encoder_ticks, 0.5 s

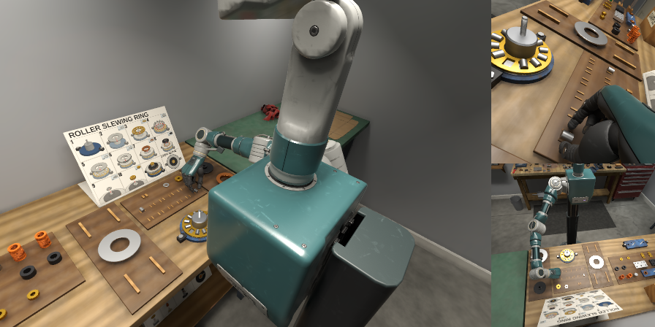R joints 56 33 -56 39 99 -89 -91, 566 -247 31, -21 1 -98, -2 100 1, 9, tips 15 30 125, 15 64 125, 7 43 74, -10 40 66, -21 39 60. Torso joints 820. Base. Camera -78 294 757, 49 -66 -57, -75 -65 11
2685,2420,1415,2487,3172,1036,1010,9,15,30,125,15,64,125,7,43,74,-10,40,66,-21,39,60,820,0,0,2048

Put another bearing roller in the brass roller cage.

2685,2406,1415,2458,3168,1040,991,0,15,40,122,16,54,124,7,43,71,-10,40,63,-21,39,58,819,0,0,2048
